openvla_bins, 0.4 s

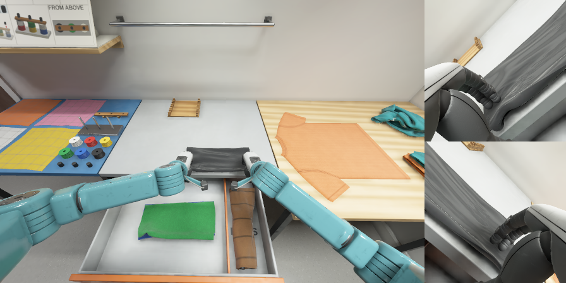R 131 114 632, 1 54 84, 1 -84 54, 59, tips 15 10 124, 21 83 125, 4 83 125. L -90 112 633, 0 54 84, -1 84 -54, 58, tips 15 -10 124, 21 -83 126, 4 -84 125. Base. Head 0 45. Camera 1295, 0 -71 -71

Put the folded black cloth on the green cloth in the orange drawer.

128 135 130 179 128 128 127 128 133 128 128 125 128 128 125 128 129 136 130 178 127 127 137 128 125 128 128 129 127 128 129 128 128 128 128 128 128
